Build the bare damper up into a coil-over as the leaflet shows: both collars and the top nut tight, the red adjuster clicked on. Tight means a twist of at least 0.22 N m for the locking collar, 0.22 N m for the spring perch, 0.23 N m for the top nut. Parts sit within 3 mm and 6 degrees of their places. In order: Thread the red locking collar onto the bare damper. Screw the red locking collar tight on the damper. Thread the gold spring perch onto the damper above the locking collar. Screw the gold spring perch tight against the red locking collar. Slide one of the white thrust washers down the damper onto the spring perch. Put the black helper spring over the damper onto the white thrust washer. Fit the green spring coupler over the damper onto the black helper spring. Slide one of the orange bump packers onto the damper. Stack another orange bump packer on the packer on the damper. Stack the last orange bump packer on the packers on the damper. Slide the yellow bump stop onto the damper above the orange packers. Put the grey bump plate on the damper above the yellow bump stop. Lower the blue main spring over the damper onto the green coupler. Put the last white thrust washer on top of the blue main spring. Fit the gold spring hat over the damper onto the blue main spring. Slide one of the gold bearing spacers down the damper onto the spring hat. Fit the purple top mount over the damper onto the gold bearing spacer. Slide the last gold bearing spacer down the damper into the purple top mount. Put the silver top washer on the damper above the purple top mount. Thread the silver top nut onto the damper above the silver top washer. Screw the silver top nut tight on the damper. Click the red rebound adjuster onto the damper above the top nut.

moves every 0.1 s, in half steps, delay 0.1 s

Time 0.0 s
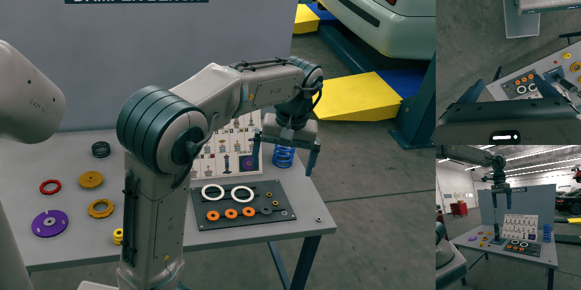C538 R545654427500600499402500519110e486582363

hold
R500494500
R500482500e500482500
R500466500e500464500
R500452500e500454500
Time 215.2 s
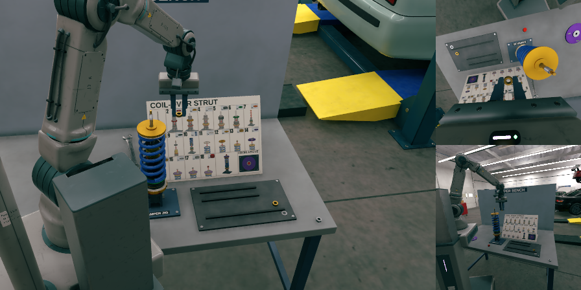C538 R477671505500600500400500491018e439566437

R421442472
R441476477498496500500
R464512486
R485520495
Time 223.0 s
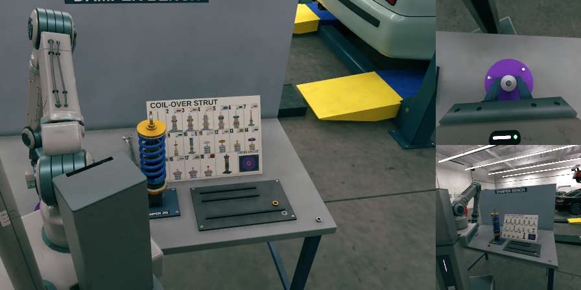C538 R389741475514591460406500466035e407603494

R569410522
R569410522498498499500
R567410523
R565410521
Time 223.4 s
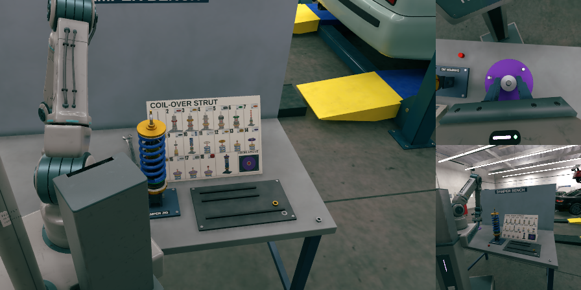C538 R403722480515590460406500465035e424588483

R565408521500500500500
R562408520
R558406519
R556402519500502500500
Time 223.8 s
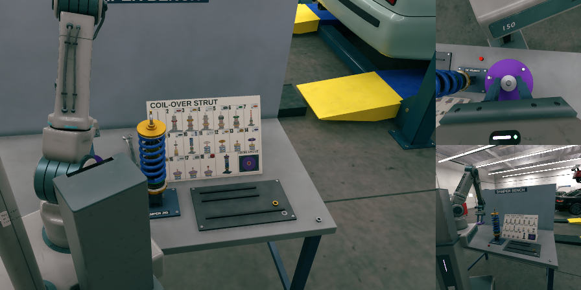C538 R415705483514590460406499465035e431578470

R552400518500504500500
R549398517500504498500
R545398518500506498500
R545398518500510498500
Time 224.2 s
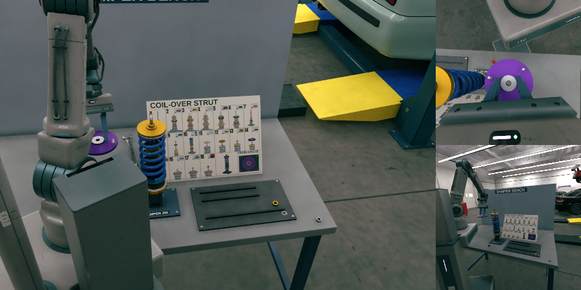C538 R427682488513591460405499468035e432568448

R558406519500514500500
R571416522500516500500
R584430525498518500500
R593442527498522499500
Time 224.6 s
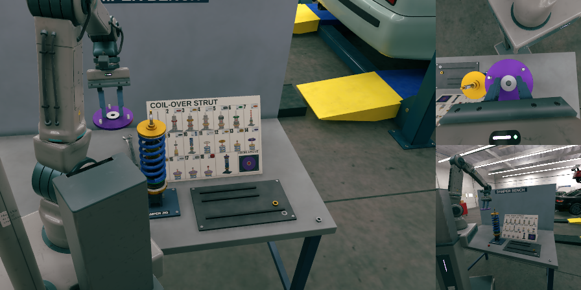C538 R441664492508591458402499479035e432566440

R597456528500524498500e535506516
R597470528500522498500e540510521
R573500520500516500500
R540528513500510500500
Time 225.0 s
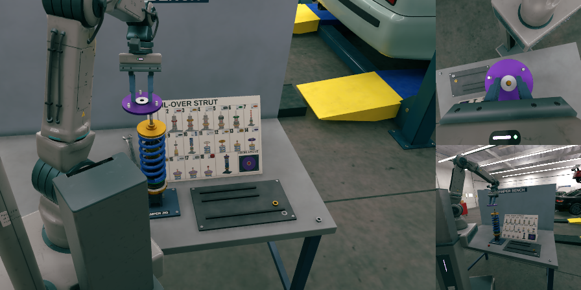C538 R460658497502590457400499494035e440568444

R515526505
hold
R500498500
hold
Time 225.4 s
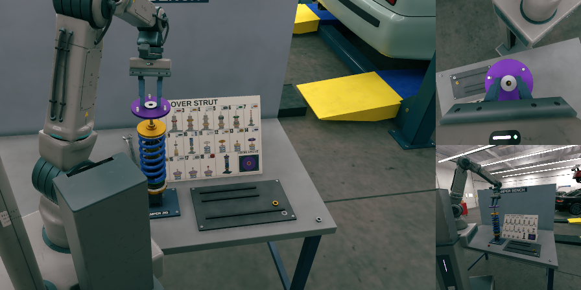C538 R462662498501590457400499496035e441569446

hold
hold
R500512500
R500524500500502500500
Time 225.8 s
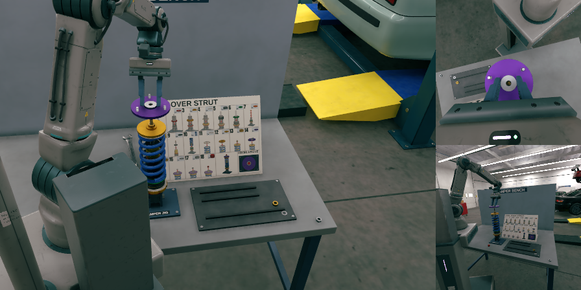C538 R462662498501590457400499496035e441569447

R500528500
R498526500
R498532500
R500540500
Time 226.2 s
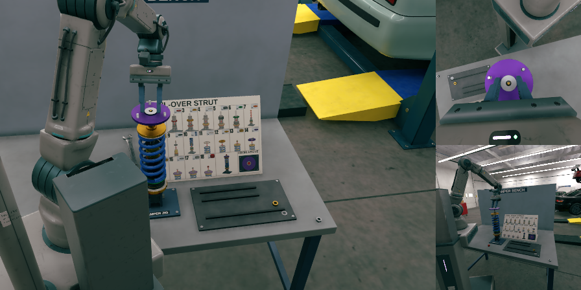C538 R462668498501590457400499497035e443570449

R502536500
R500526500
R500512500
R500504500
